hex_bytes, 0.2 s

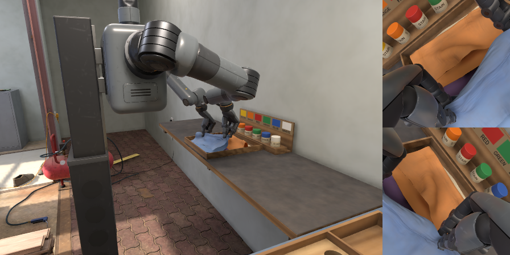R 167 334 1137, -25 94 -21, 74 33 59, 0, tips 15 40 125, 24 54 125, 6 53 126, -14 43 56. L 71 367 1267, -31 94 -14, -86 -34 -38, 0, tips 17 -38 124, 24 -51 125, 6 -49 125, -14 -43 56. Base. Camera 1218, 0 25 97, 100 1 0

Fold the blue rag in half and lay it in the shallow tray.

7F285985F7BE826897FFF8008008008008008008008008008008008008057B08097E17BB8CEFFB800800800800800800800800800800800800800800800
